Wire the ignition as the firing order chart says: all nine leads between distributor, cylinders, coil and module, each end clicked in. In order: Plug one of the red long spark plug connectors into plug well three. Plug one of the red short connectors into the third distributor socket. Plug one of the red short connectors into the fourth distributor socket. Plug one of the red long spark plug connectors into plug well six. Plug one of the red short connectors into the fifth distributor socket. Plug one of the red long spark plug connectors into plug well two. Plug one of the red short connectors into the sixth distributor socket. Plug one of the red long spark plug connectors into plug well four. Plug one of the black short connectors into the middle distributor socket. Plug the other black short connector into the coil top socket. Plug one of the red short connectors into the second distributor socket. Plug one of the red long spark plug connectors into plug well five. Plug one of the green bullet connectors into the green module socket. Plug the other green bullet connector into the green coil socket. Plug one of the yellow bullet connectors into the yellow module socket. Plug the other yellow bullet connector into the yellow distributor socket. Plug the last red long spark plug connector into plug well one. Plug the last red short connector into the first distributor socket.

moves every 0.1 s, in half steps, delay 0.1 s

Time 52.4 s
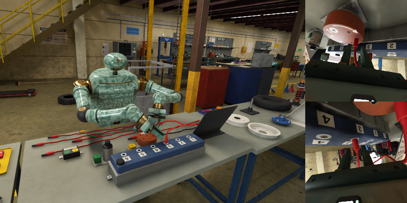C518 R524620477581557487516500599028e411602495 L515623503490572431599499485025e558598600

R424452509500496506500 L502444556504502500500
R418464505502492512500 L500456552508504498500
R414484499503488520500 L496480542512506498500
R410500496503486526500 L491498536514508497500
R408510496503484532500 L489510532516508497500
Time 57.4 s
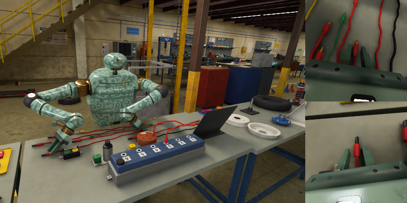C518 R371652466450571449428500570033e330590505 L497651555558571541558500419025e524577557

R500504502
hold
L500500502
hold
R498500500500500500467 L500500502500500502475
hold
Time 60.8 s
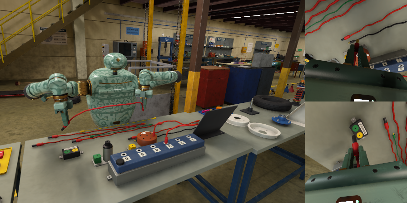C518 R401604464511599503480500598016e337573499 L493603536499599489600501492011e549555588

R559466486501516480500 L500468462480466499500
R559470486501516480500 L500472462482468499500
R559474486501516480500 L503478464482468497500
R559482486499514480500 L503486464480468495500
R561490486499514480500e520498491 L501496464480468495500
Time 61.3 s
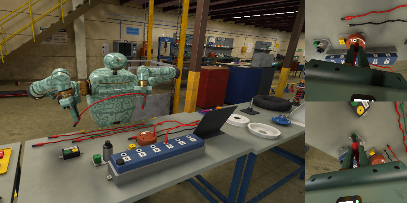C518 R418596459529596502494499600016e346571495 L494596525506596472597500523011e545548587

R559494486499516480500e522502489 L501502464482468493500
R559496486499516480500e518508491 L500506462484468493500
R559498484497516480500 L502506462484468491500
R561496484497516480500 L502506462484468489500
R559498486497514480500 L503506464484468489500
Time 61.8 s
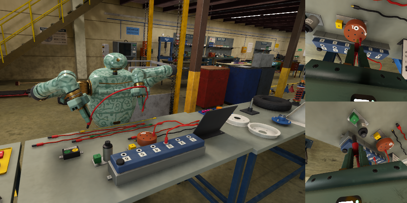C518 R434594455546589496508500600016e352572492 L495596515523589461585500552011e537543581

R559498486495514480500 L502506462484468489500
R559498486495516480500 L502506462485468487500
R561496486495516482500 L503506464487468486500
R559498486493514482500 L502508462487470486500e442496462
R559502486493514482500 L506510462487472484500e444504462
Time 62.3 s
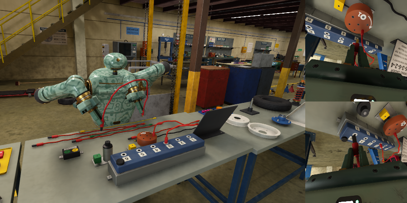C518 R451593450559579486523500597016e358575489 L495599504546580461565500576011e523538572

R559516486495512484500 L513520465491476486500
R555528484496508488500 L521532469494482490500
R553548484498506494500 L531550473496490496500
R551562486 L539562474498496498500
R547566486 L541566478
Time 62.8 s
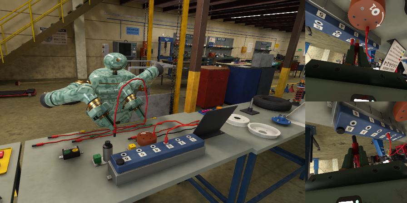C518 R467600446567571478532499595016e367581487 L500606494561572466549500587011e513543563

R539564486498500500500 L535562481
R528554491 L525552487
R516544495 L516540491
R508526500 L508524498
R502512502 L502512502
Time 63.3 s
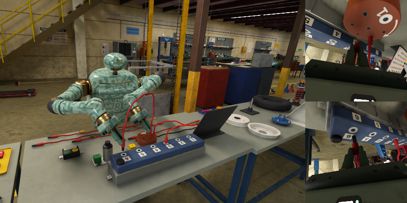C518 R477615443567571477532500595016e376588486 L509622489562571466548500588011e517554559

R498504502
hold
hold
hold
hold
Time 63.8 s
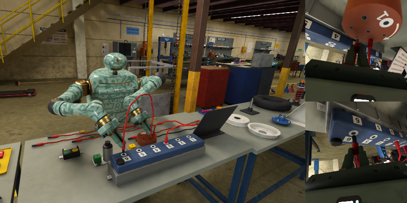C518 R477617443567571477532500595016e376589486 L509624489561571466548500587011e518555559

R502498502 L498498498498500498500
R502500502498500498500 L498500496
R502502500 L498502498
R500504500 L498504502
R500506502 L498506502
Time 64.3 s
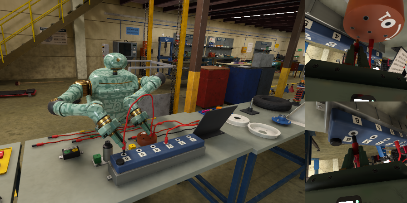C518 R477618443567570477532500595016e376590486 L509624489562570466548500587011e517555558

R500510502 L500510502
R498514502 L500514500
R498514502 L500514500
R500508500 L498510500
R500504500 L498506502500500500500
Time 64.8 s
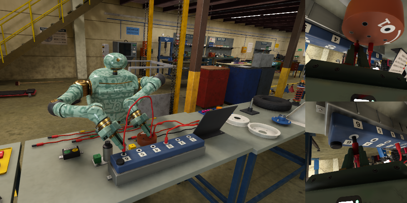C518 R477621443567570476532501595016e375591486 L509627489562570466548500588011e517557557

hold
hold
R500510502 L500508500
R500520502 L500516500500500504500
R502528500502500504500 L500520500502500504500
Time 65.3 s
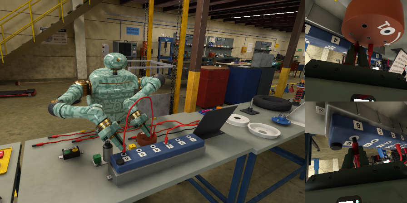C518 R477622443567570476533501595016e375592487 L509628489563570465548500588011e517558557

R502536500 L500524498
R502536500504500506500 L500522498504500506500
R502538500504498508500 L500526498
R504544500504498510500 L502530498504500508500
R504548500 L502534498
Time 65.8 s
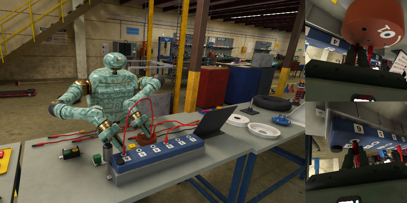C518 R477624443567570476533501594016e376593487 L509629489563570465548501588011e517559557

R504552500506500510500 L502538498506500510500
R504554498 L502538498506500510500
R502540500506498508500e504502500 L500528498504500508500
R502518500504498504500e496496500 L500518500504500506500
R502514500502498504500 L500516500
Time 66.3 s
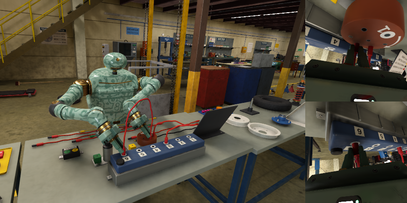C518 R477626443567570476533501594016e376594487 L509629489563569465548500588011e516559556

hold
hold
hold
R500504502502498500500 L500506500502500504500
R500496502 L498496500500500502500
R500494502500498500500
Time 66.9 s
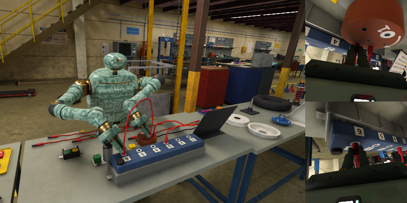C518 R477626443567570477533500594016e375593487 L509629489563570465548500588011e517559557

hold
L498494500
hold
R500494502500500498513 L498494500498500500514
hold
hold
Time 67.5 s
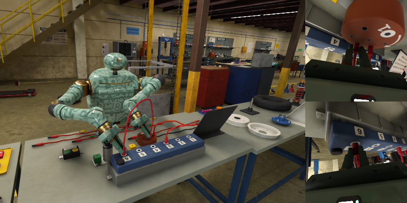C518 R478625443567570477532500595028e375593487 L509628489562570466548500588026e517558557

hold
hold
L500502502
R498500502
R496496502 L496496504
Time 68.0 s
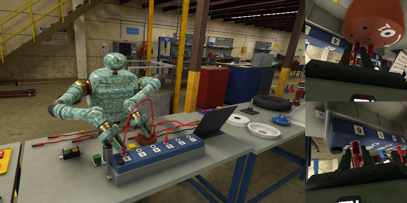C518 R478625443567570477532500595029e375593487 L509628489562570465548501588025e517558557

R490490504 L490490504
R478476509 L480476511
R467462513 L471462519
R455444518 L459446526
R449436520500500502500 L453436530502502500500
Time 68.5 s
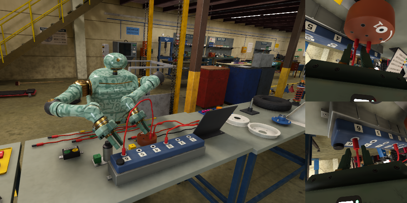C518 R472619445567570477532500595029e370591487 L504622492562570465548501588025e515554558

R451442522502496506500 L463442534504506504500
R457458524504492512500 L480456539504510508500
R471480525507488520500 L504480542508518512500
R481498527507484526500 L522498541511524514500
R489508526507482530500 L536508543513526517500
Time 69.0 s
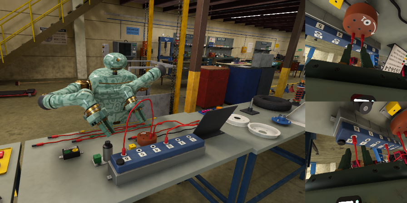C518 R461608451561578483526500597029e362583488 L498611502553576462558500582025e518543565

R491512524507482532500 L540512544515528517500e598532558
R493514524505482532500 L540512546517530515500e593538562
R491514524505482532500 L540514544517530515500e581542563
R491514526503482532500 L540514544517528515500
R491514526501482532500 L540514544519528513500
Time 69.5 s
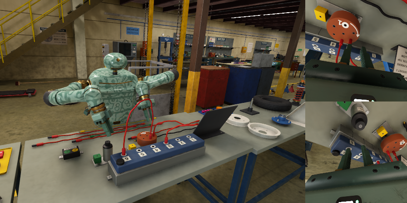C518 R458611457537593497509500600029e371577486 L509615514530588462578501563025e542551581

R491514524501482532500 L540512544520528511500
R491514524501482532500 L540512542520528511500
R493514524499482532500 L540514542520530511500
R493514524497482532500 L540514544520530509500
R493514524497482532500 L542512544522530507500
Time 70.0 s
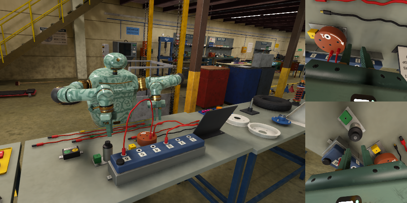C518 R456616464508600500491500600029e382572486 L520618525510596474592501539025e555561597

R491512524495482532500 L542512544522530505500
R491512524493482530500 L542512542522528505500
R493512524493482530500 L540512542522528503500
R493514524493484528500 L540514542522530503500
R493514524493486526500 L542514542524530501500
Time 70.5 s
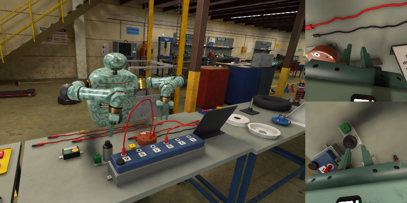C518 R454619470479598494474501597029e393567488 L531622537501600492599500513025e559566607

R493514526495488520500 L542512542524528499500
R493514526495490516500 L542512542524528499500
R493516526495492514500 L540512542522530497500
R493516526495492514500 L540512542522530495500
R493516524495492514500 L542512542524528495500
